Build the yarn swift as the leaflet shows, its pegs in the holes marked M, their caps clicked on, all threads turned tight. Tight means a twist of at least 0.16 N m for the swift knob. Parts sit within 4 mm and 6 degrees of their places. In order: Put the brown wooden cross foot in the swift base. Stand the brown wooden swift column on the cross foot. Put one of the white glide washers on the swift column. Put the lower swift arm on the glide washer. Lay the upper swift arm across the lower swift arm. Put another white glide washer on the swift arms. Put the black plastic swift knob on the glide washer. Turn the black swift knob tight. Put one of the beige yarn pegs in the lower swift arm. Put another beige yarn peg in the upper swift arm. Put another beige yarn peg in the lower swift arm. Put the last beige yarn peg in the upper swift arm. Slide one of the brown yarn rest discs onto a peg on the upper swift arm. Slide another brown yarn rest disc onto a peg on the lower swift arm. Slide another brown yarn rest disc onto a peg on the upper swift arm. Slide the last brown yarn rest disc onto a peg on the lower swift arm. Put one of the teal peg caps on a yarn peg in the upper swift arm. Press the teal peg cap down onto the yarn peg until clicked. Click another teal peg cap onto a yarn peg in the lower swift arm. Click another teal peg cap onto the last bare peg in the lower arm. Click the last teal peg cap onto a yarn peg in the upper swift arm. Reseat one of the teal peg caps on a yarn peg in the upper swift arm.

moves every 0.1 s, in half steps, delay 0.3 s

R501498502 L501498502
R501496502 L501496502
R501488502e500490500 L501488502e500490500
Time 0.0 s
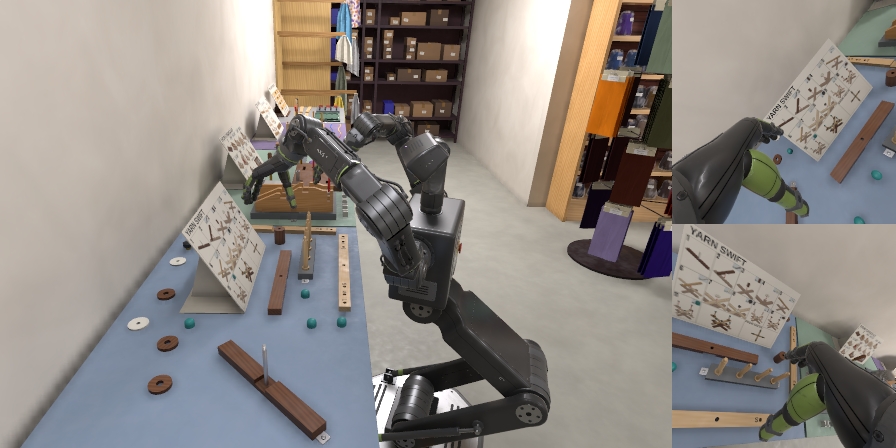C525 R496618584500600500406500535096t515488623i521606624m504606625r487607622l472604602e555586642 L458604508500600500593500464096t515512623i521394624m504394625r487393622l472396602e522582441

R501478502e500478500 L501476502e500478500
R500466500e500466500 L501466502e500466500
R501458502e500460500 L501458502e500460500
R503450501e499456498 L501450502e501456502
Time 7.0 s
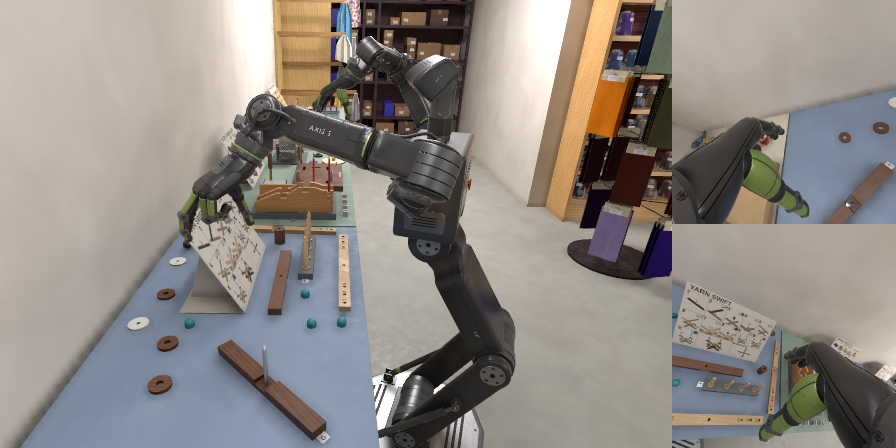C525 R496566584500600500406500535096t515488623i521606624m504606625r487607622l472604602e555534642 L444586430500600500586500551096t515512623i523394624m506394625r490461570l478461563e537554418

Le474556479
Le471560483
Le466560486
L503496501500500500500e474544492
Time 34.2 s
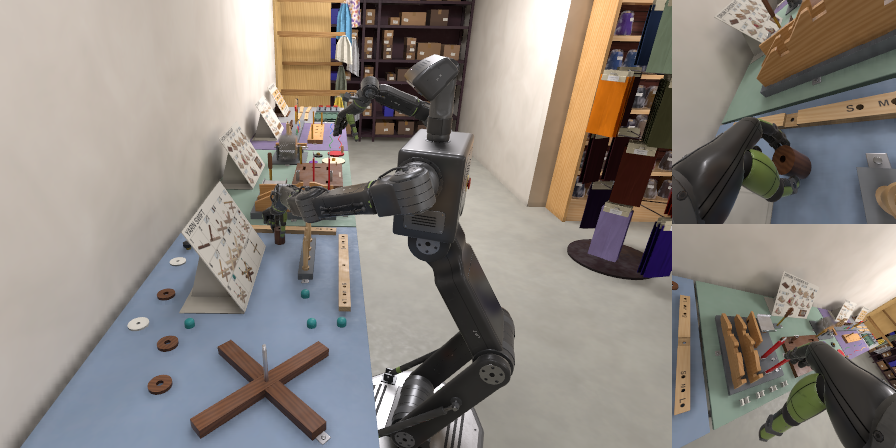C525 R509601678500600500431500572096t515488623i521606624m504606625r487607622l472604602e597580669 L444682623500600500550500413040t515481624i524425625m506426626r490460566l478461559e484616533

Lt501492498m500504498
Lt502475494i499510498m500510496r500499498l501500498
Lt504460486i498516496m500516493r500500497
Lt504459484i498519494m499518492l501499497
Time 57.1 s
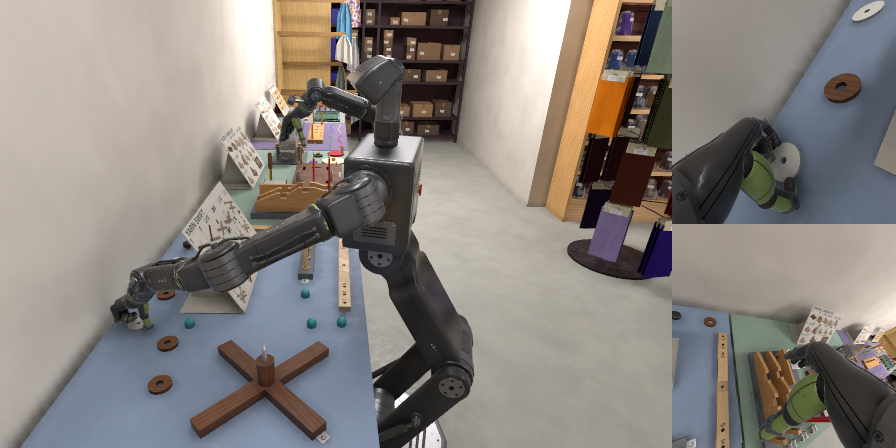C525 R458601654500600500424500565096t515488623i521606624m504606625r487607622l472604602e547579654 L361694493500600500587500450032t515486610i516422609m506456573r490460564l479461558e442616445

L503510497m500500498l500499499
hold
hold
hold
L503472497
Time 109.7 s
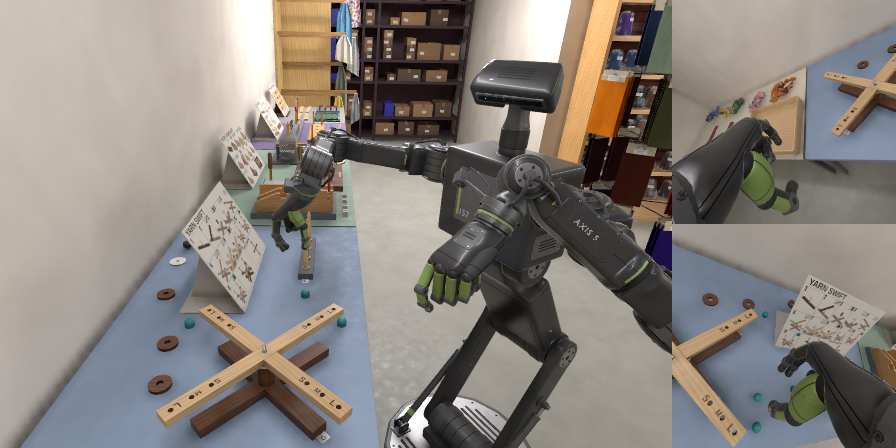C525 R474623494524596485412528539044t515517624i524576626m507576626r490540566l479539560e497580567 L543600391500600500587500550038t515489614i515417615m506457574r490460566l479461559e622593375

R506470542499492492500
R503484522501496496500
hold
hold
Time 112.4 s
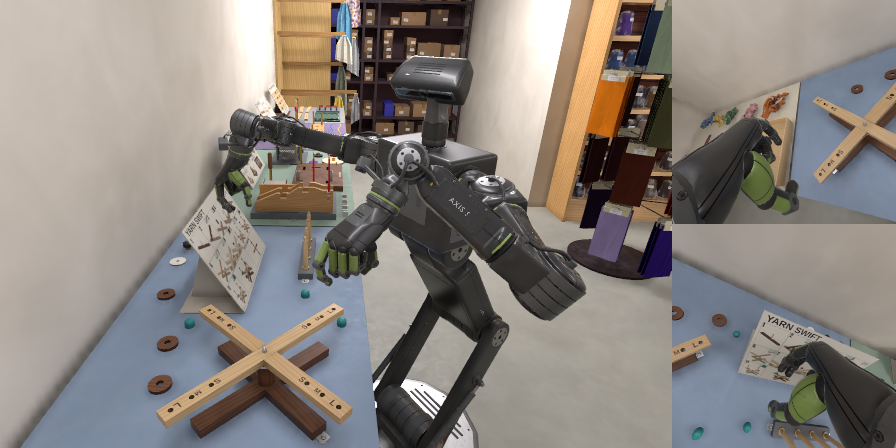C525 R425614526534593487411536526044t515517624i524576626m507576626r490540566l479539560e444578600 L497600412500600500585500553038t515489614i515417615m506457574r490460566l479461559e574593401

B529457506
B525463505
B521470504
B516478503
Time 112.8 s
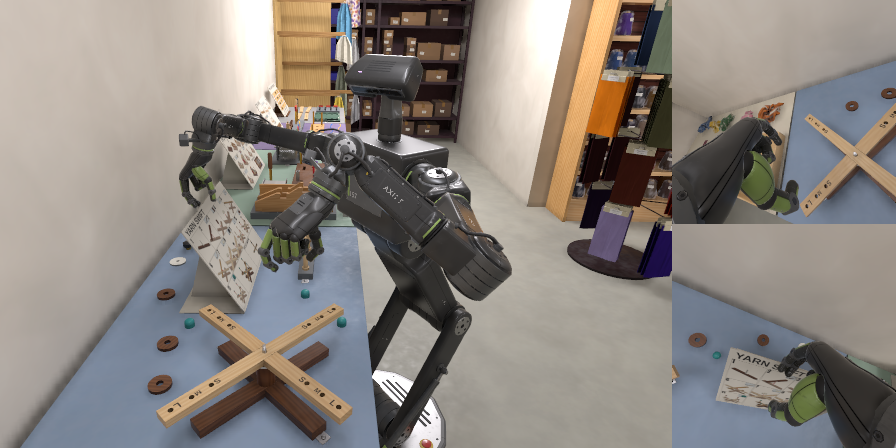C525 R400614535535593488410537525044t515517624i524576626m507576626r490540566l479539560e419578608 L475600422500600500584500555038t515489614i515417615m506457574r490460566l479461559e553593411

B510486502
B504494501
hold
hold
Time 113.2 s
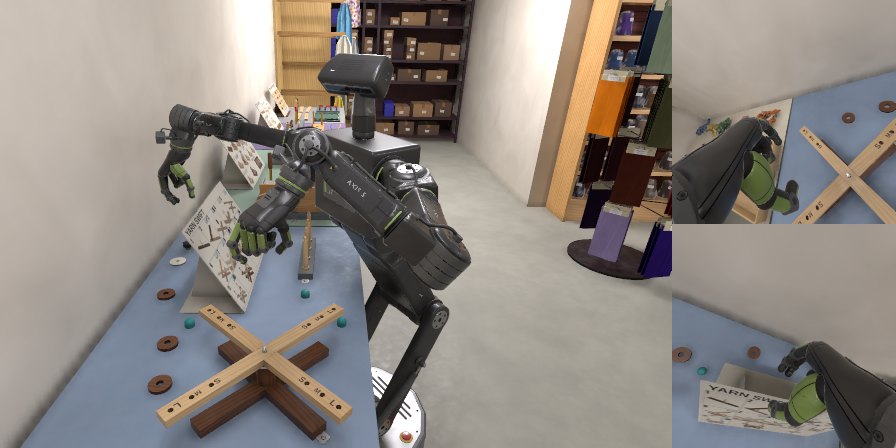C525 R387614538535593488410537523044t515517624i524576626m507576626r490540566l479539560e407578611 L462600426500600500583500556038t515489614i515417615m506457574r490460566l479461559e543593416

hold
hold
hold
R499500503
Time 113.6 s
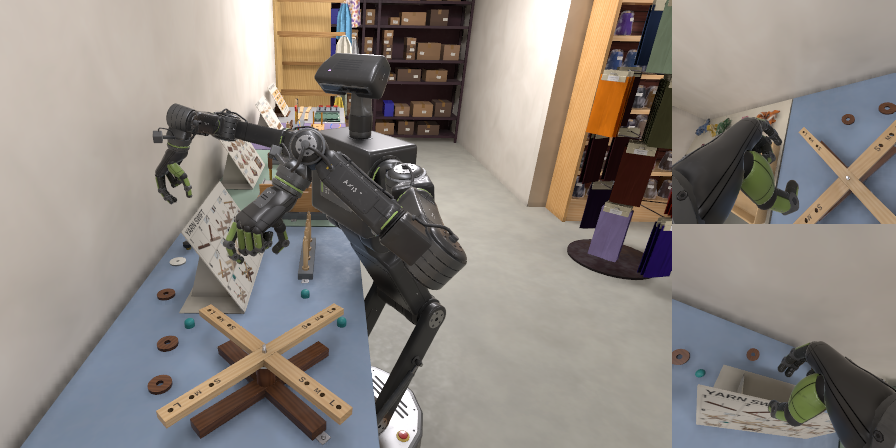C525 R387613538534593488410536523044t515517624i524576626m507576626r490540566l479539560e407578612 L463600426500600500583500556038t515489614i515417615m506457574r490460566l479461559e543593416

hold
hold
hold
R503500528499496496500t500504500i500497500m499496500
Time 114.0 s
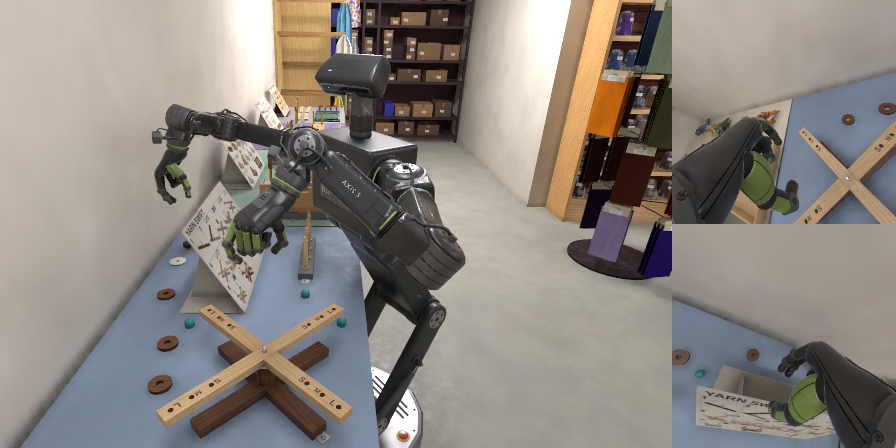C525 R386614538535593488410536523044t515517624i524576626m507576626r490540566l479539560e407578611 L462600426500600500583500556038t515489614i515417615m506457574r490460566l479461559e543593416

R506502559499490490500t501509499i500495499m499495499r500500499l500500499
R508506590499484485500t500503500i500497500m500497500r499500500l500501500
R510506609499482484500t501511498i500494499m500494498r500501499l500500499
R511506617498480482500t500498500i500501500m500501500r500500501l500500501
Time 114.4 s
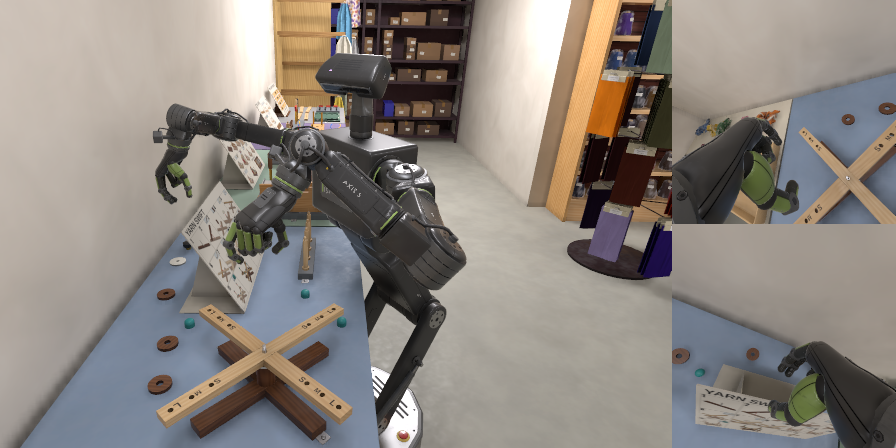C525 R387614542537592489410538521040t515519624i524574626m506574626r490540566l479539560e409579617 L462600426500600500583500556038t515489614i515417615m506457574r490460566l479461559e543593416

R510506615500480481500i500501500m500501500
R510506604500482483500m500503501
R508506586501486485500
R506516555501490489500
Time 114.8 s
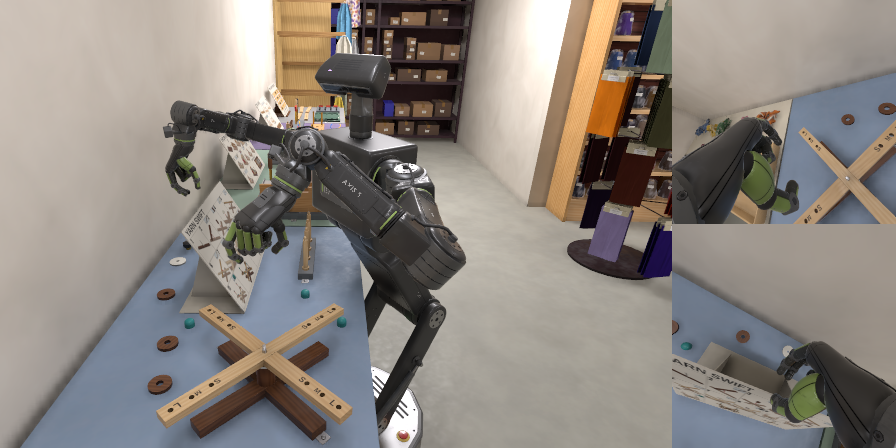C525 R389615565549587494414550509030t516525624i524571625m506571624r490540566l479539559e419584635 L462600426500600500583500556038t515489614i515417615m506457574r490460566l479461559e543593416

R505526526501494496500
R503518508
R503504501
hold
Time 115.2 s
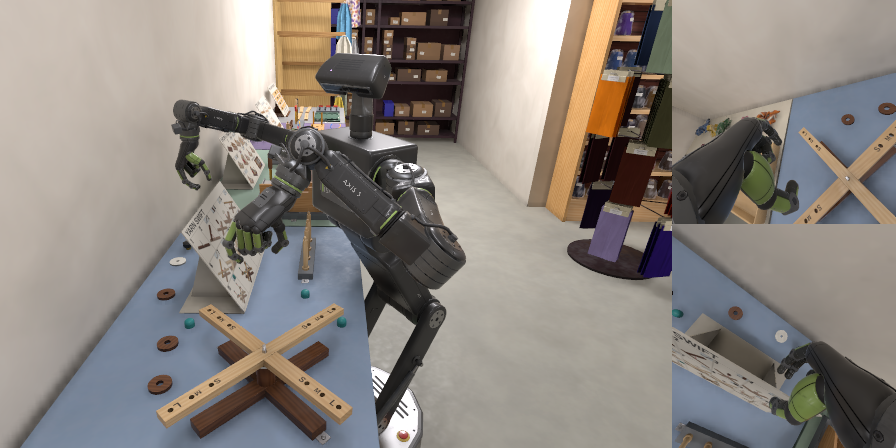C525 R391618581558581498419558501036t515521624i524572625m506572625r490540566l479539560e425586643 L462600426500600500583500556038t515489614i515417615m506457574r490460566l479461559e543593416

hold
hold
hold
hold
hold
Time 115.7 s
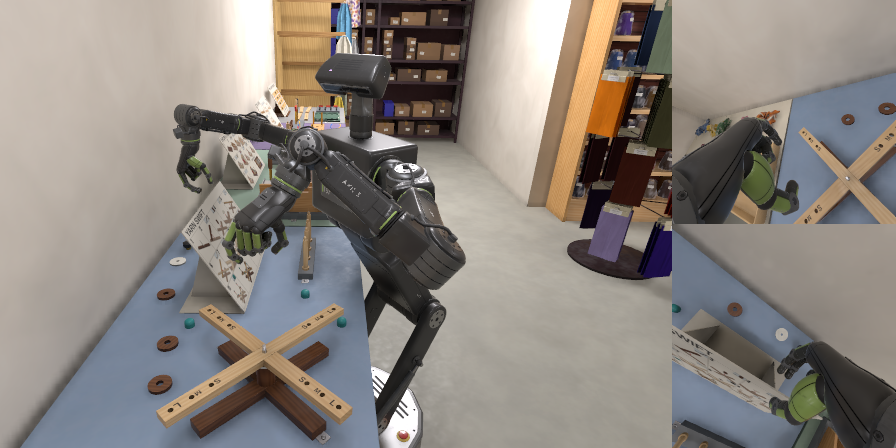C525 R391620582558581499419558501036t515521624i524572625m506572625r490540566l479539560e426586643 L462600426500600500583500556038t515489614i515417615m506457574r490460566l479461559e543593416

hold
R513514500
R523530500
R528536503
R528536503
R526532502
R521524499
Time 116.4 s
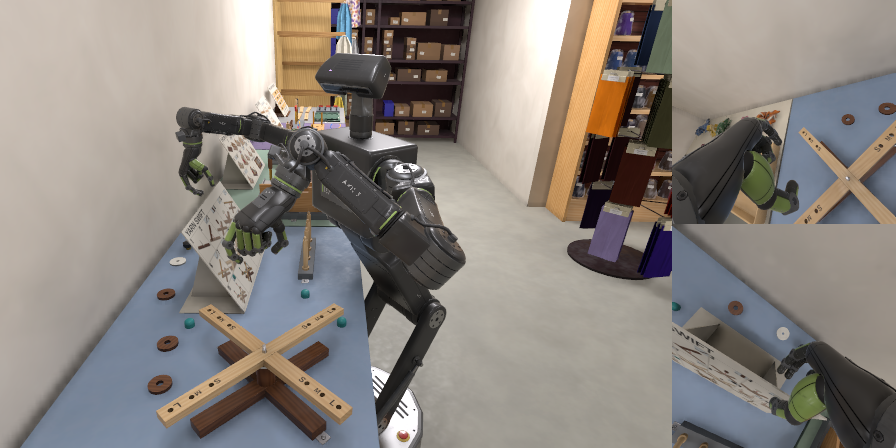C525 R394624582558582499418558501036t515521624i524572625m506572625r490540566l479539560e428587645 L462600426500600500583500556038t515489614i515417615m506457574r490460566l479461559e543593416

R513512500
R506504500
hold
R502498499502500499500
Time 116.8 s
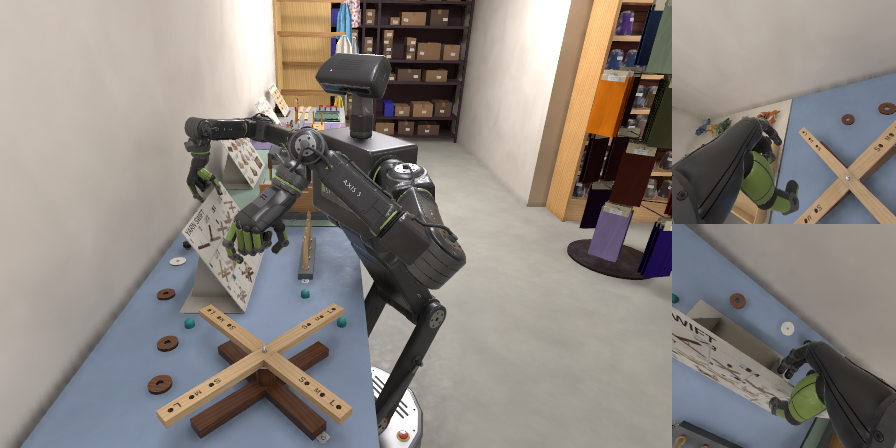C525 R398631582558582499418558501036t515521624i524572625m506572625r490540566l479539560e431588647 L462600426500600500583500556038t515489614i515417615m506457574r490460566l479461559e543593416

hold
hold
Rt500504500i500496500m500495500
hold
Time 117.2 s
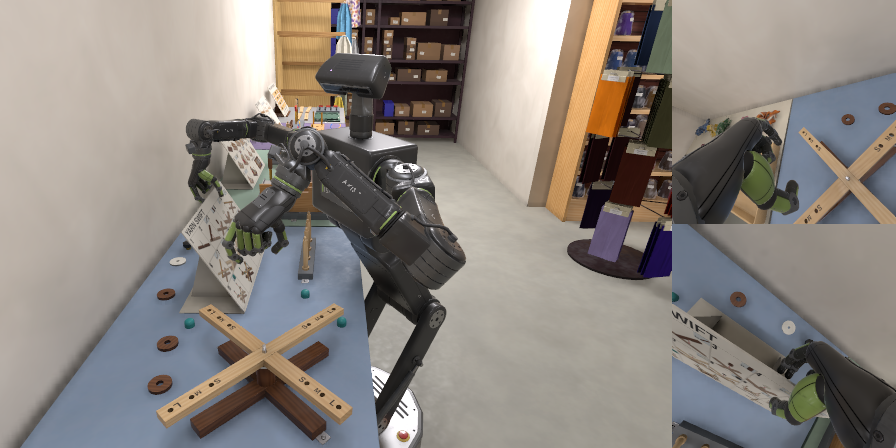C525 R399631582558581500419558501036t515521624i524572625m506572625r490540566l479539560e430588647 L462600426500600500583500556038t515489614i515417615m506457574r490460566l479461559e543593416

Rt500504500i500495500m500495500
Rt500503500i500495500m500495500
Rt499503500m500495500
Rt499503500i500495500m500495500
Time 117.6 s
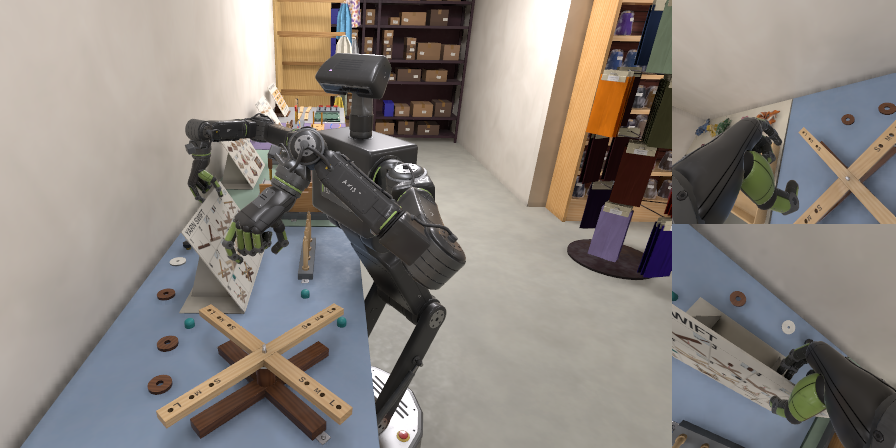C525 R399631582558581500419558501029t515525624i524569625m506568625r490540566l479539560e430588647 L462600426500600500583500556038t515489614i515417615m506457574r490460566l479461559e543593416

Rt500503500i500495500m500495500
Rt500503500i500495500m500495500
Rt500504500i500495500m500495500
Rt500504500i500495500m500495500
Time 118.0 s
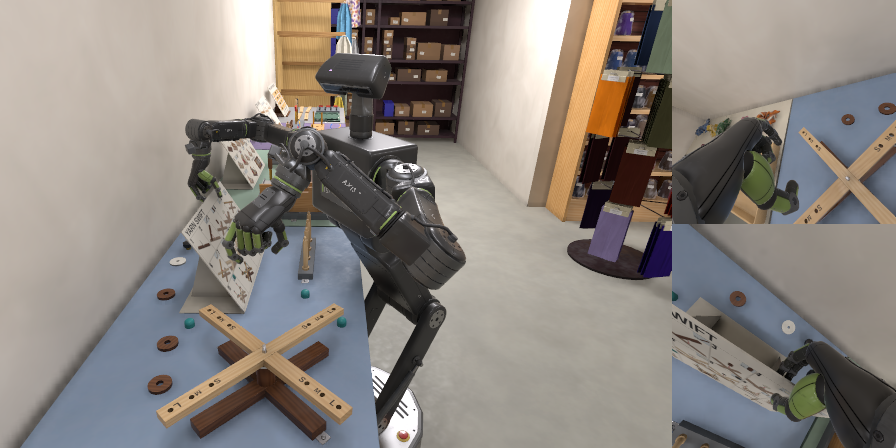C525 R399631582558581500419558501020t515528624i524563625m506562625r490540566l479539560e430588647 L462600426500600500583500556038t515489614i515417615m506457574r490460566l479461559e543593416

Rt500504500i500495500m500500499
Rt500504501i500494500m500501500
Rt500504500i500497500m500502500
Rt500505500i500500499
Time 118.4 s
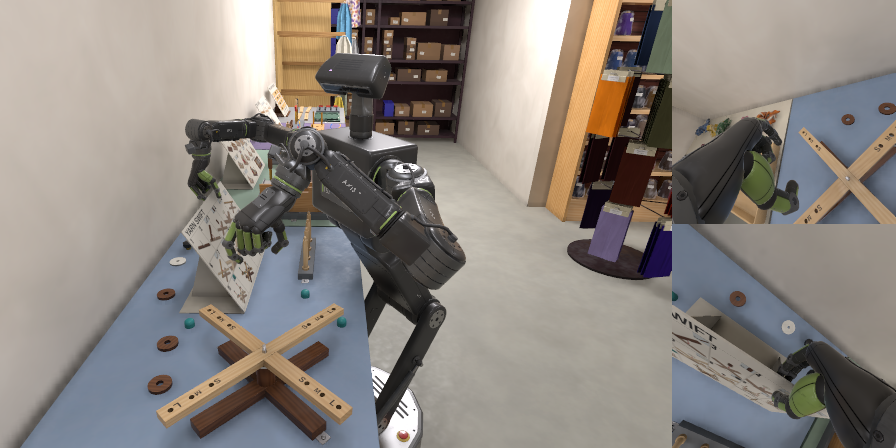C525 R398631582558581500419558501010t515532624i524557626m506557626r490540566l479539560e430588647 L462600426500600500583500556038t515489614i515417615m506457574r490460566l479461559e543593416

Rt500506500
Rt500505500
Rt500505500
R503498501t501507497i499497499m500496498r500500499l500500499
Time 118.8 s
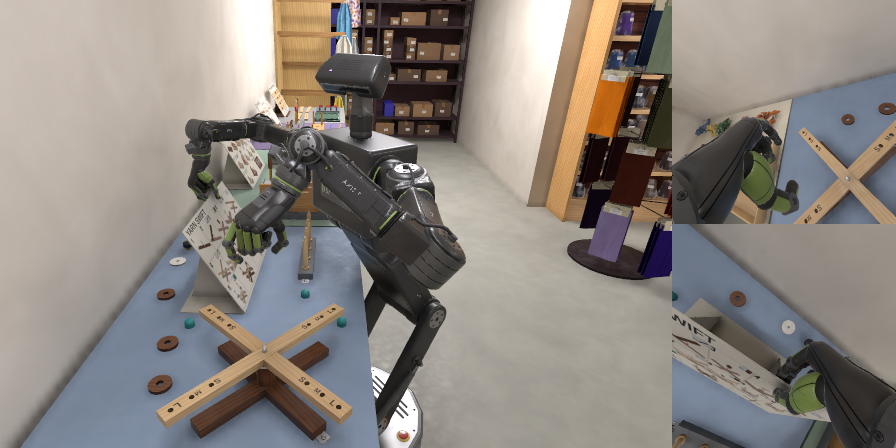C525 R399631582558581500419558501005t515537624i524555625m506559626r490540566l479539560e430588647 L462600426500600500583500556038t515489614i515417615m506457574r490460566l479461559e543593416

Rt502515493i498492497m500492496r500500497l501500497
Rt502521490i497489496m499489495
Rm499492496r500500497
Rr500500497l501500497
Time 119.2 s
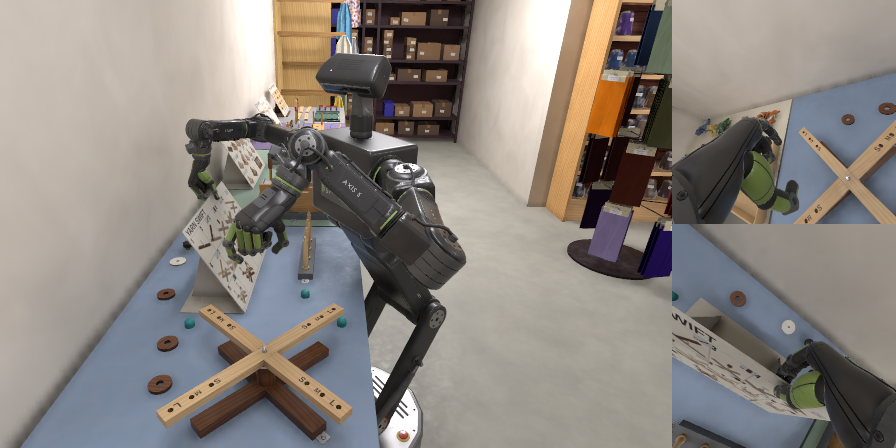C525 R399631582558581500419558501000t515541624i524555625m506556624r490540565l479539559e430588647 L462600426500600500583500556038t515489614i515417615m506457574r490460566l479461559e543593416

Rm500493497r500500497
Rr500500497
Rr500500497l500500498
R504498501500502500500
R513498502500506500500t502519492r500501497l500500498
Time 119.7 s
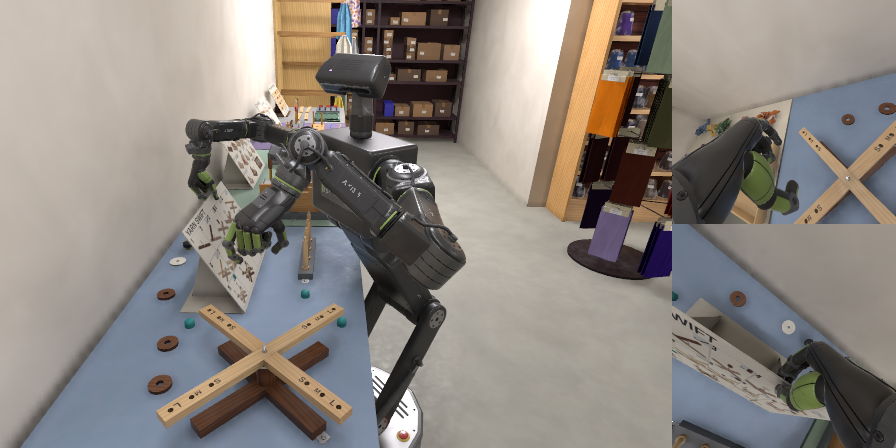C525 R399631582558581500419558501000t515542623i523555625m506555624r491540561l480539555e430588647 L462600426500600500583500556038t515489614i515417615m506457574r490460566l479461559e543593416

R522496503500510500500
R528496503500512500500
R530496502500514500500r499501499l500501499
R531496504500516500500
